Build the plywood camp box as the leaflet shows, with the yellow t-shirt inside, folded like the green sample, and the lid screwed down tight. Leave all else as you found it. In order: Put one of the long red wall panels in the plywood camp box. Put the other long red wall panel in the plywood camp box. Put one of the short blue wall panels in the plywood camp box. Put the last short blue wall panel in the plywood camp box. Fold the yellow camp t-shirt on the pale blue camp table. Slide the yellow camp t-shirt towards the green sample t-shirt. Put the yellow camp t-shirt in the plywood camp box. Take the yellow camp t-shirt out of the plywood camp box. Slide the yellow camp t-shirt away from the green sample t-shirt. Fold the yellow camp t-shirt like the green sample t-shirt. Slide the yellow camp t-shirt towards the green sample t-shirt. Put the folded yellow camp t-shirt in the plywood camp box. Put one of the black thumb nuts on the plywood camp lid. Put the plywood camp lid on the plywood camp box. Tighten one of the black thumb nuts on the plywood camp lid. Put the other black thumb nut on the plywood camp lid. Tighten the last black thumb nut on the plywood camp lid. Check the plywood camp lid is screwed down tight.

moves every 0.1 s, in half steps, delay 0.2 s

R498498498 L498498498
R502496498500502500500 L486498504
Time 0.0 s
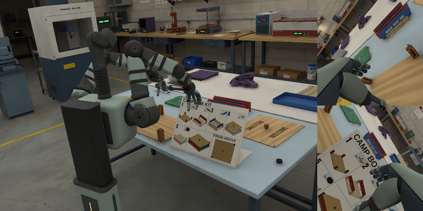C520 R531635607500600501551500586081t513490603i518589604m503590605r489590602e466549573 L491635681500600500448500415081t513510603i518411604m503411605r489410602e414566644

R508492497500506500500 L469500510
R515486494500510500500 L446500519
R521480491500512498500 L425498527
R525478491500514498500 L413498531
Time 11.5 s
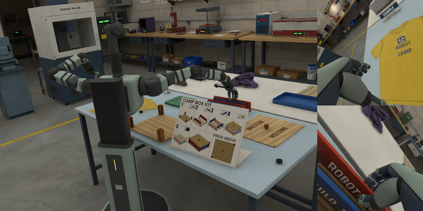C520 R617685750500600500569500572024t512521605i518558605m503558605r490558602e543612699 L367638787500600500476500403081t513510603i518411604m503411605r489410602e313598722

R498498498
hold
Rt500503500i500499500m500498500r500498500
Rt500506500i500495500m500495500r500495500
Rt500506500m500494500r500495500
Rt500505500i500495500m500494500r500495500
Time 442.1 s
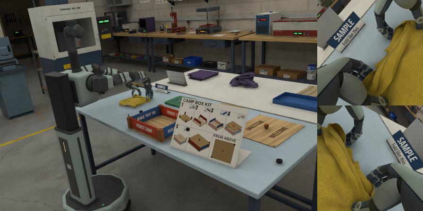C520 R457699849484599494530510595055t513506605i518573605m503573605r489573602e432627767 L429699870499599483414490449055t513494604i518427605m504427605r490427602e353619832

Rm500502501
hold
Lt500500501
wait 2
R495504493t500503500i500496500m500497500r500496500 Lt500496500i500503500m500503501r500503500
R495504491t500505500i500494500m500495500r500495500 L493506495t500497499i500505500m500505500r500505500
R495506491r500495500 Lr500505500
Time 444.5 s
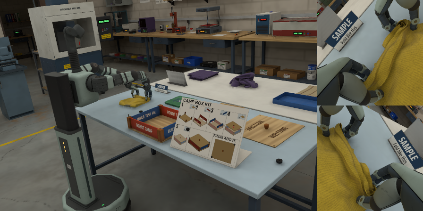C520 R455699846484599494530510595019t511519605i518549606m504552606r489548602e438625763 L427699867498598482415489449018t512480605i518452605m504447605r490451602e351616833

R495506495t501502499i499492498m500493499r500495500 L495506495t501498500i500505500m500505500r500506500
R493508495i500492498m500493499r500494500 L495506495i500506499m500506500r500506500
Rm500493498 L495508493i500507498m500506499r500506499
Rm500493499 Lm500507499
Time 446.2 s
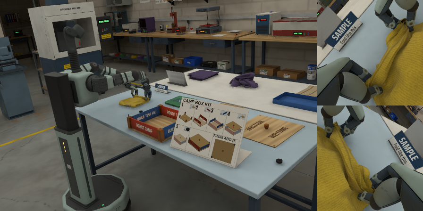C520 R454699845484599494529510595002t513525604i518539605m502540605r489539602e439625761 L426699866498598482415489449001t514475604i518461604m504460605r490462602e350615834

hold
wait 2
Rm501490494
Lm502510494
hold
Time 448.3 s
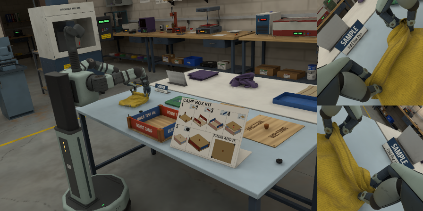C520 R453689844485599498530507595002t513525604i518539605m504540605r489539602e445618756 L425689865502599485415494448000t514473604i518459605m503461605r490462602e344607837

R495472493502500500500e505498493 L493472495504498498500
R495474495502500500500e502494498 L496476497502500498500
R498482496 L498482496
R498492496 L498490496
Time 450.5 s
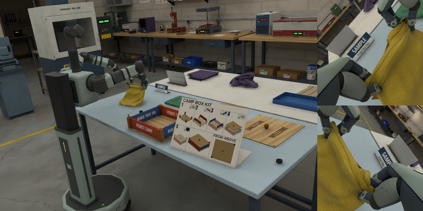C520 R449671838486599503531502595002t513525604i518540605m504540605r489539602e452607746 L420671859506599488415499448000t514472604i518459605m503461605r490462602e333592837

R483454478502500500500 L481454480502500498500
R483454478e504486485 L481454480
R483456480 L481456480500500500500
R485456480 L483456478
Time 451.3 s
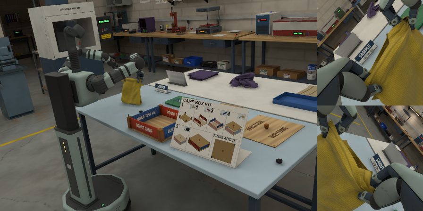C520 R442652829487599505532500595002t513525604i518540605m504540605r489539602e454597737 L413652851508599489415501447000t514472604i518459605m503461605r490462602e323579834

R476458485 L481456492
R473458489500506500500 L482458498500506500500
R471460493500512500500 L482462502500512500500e478498503
R469464498500516500500 L481464508500516500500
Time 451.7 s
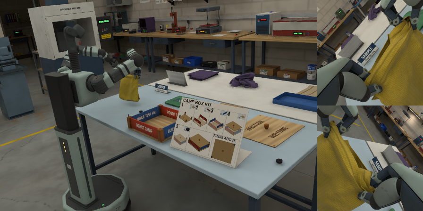C520 R438643826487599505532500595002t513525604i518540605m504540605r489539602e453591735 L409643848508599489415501447000t514472604i518459605m503461605r490462602e318574831

R466466502500516500500 L481466512500518500500
R464466504500518500500 L482466516500518500500
R462468505500518500500e461462525 L482468518500518500500
R460468505500518500500e454454522 L482468520500518500500
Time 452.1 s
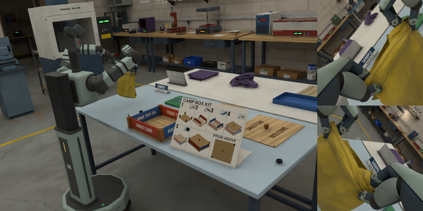C520 R432635825487599506541500591002t513525604i518540605m504540605r489539602e449585737 L406635850507599488410501457000t515472604i518459605m503461605r490462602e312573831

R462468505500518500500e450454520 L480466520500518500500
R462468505500518500500e448456518 L480466520500518500500
R462466505500518500500e444458517 L482468520500518500500
R464466504500518500500e442460517 L482468520500518500500
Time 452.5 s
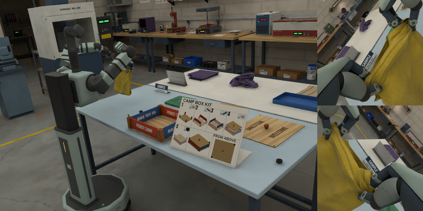C520 R424628827488599508554500584002t513525604i518540605m504540605r489539602e439576741 L402628855505599487405501470000t515472604i518459605m504463604r490462602e309573831

R464468504500518500500m500489494e441464515 L484468518500518500500
R462468505500518500500e437466516 L484466518500518500500
R464470504500518500500e437472514 L484468518500518500500
R472476503500514500500e447478510 L486472516502514500500
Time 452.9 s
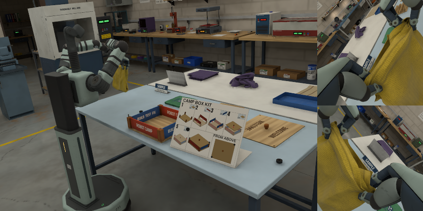C520 R416621829489599509565500576002t512525604i518540605m504540605r489539603e427567744 L398621860503599487401501483000t515472604i518459605m504463604r490462602e309572830

R480482500500510500500e461486507 L489482509502510500500
R490488497 L496490502
R498496496 L502496498500502502500
hold
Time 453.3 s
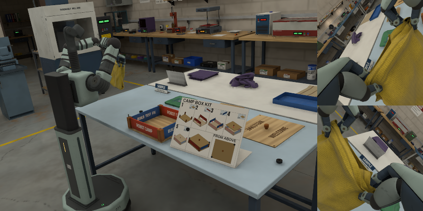C520 R409616830490599510573500569002t512525604i518540605m504540606r489539603e415561746 L395616864502599487400501494000t515472604i518458605m504464604r490462602e310571830

L502498496500500500500
L498498498
hold
hold
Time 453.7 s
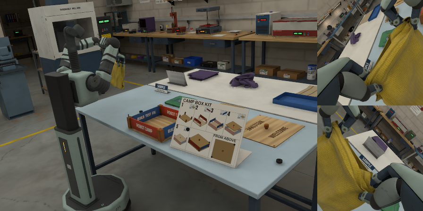C520 R409616830490599510573500568002t512525604i518540605m504540606r489539603e415561746 L395616864501599487400500495000t515472604i518458605m504464604r490462602e311571829

hold
hold
hold
hold
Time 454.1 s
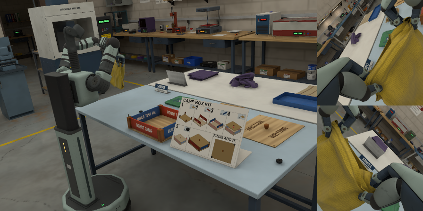C520 R409616830490599510573500568002t512525604i518540605m504540606r489539603e415561746 L395616864501599487400501495000t515472604i518458605m504464604r490462602e311571829

hold
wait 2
B500500496
B501499490
B501498481
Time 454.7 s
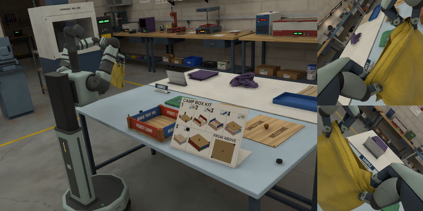C520 R409616830490599510573500568002t512525604i518540605m504540606r489539603e415561746 L395616864501599487400501495000t515472604i518458605m504464604r490462602e311571829

B502498473
B502498465
B502497458
B503496450
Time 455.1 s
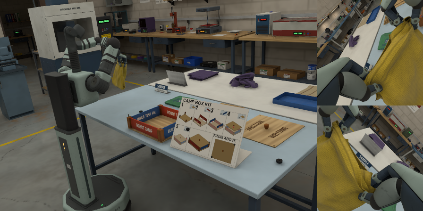C520 R415616826491599510576500565002t512525604i518540605m504540606r489539603e416561741 L402616861501599487400501500000t515472604i518458605m504464604r490462602e317571831

B504495444
L501498494 B504495439
B504495433
B504494428
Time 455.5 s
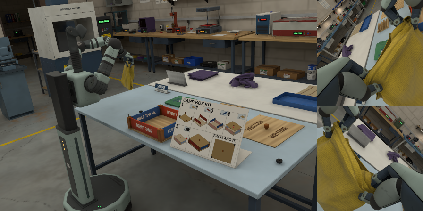C520 R431616814493599512585500553002t511525604i518539605m504540606r489539603e420561730 L423615850499599487401501514000t516472604i518458605m504465603r490462602e335571833

B504494424
B504493421
B505493419
B505493418
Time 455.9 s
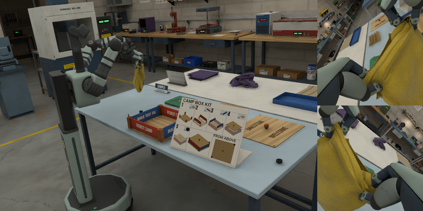C520 R451616792495599513594500534002t511525604i518539605m504540606r489539603e422561712 L451616829496599487406501535000t516471604i518458605m504465603r490462602e360571830

B505494417
B504494418
B504494419
B505493420
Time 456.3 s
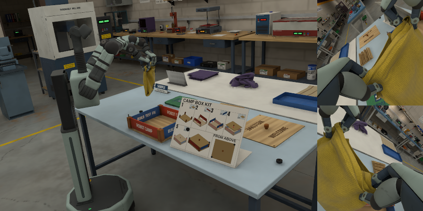C520 R467616762498599514600500509002t510526604i518539605m504541606r489539603e419561691 L476616797493599489418500557000t516471604i518458605m504466603r490462602e389571821

B505493423
B504494427
B504495430
B504495435
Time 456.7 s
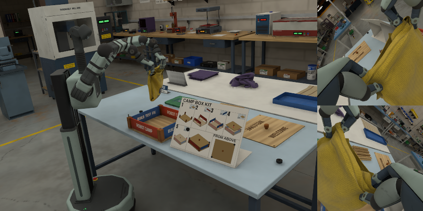C520 R475616729502599514599500485002t510526604i518539604m504541606r489539603e412561672 L492615761490599491434501575000t517471604i518458606m504466603r490462602e413571806

B503495441
B503496448
B503497455
B502497461
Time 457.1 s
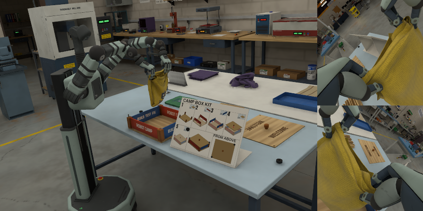C520 R476616702505599513594500466001t509526604i518539604m504541606r489539603e403561659 L499616730489599493450501587000t517471604i518458606m504466602r490462602e431571789

B502497469
B502498477
B501499485
B500500493
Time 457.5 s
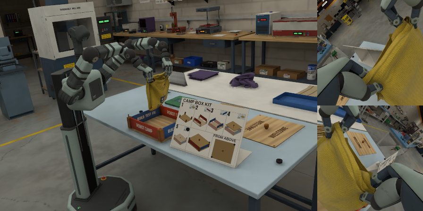C520 R474616685506599513589500455001t509526604i518539604m504541606r489539603e396561651 L500616710488599494461500592000t517471604i518458606m504467602r490462602e439571777

hold
hold
hold
hold
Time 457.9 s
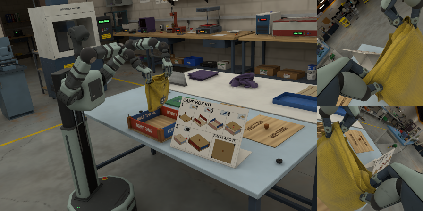C520 R473616681507599512588500452001t509526604i518539604m504541606r489539603e394561650 L500616706488599495464501593000t517471604i518458606m504467602r490462602e441571775

hold
hold
hold
hold
